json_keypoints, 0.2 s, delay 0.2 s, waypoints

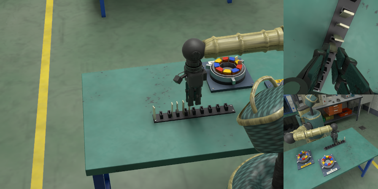R 644 -166 77, -1 0 -100, 93 -37 -1, 16. Base. Camera -492 737 1234, 68 -40 -61, -54 -84 -6
{"arm": {"points": [644.7, -165.8, 197.2, 627.2, -158.9, 77.4, 660.8, -172.3, 77.1]}, "base": [0.0, 0.0, 0.000]}

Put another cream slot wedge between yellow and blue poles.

{"arm": {"points": [644.3, -165.9, 227.2, 634.7, -161.9, 107.3, 653.3, -169.3, 107.2]}, "base": [0.4, 0.0, 0.000]}
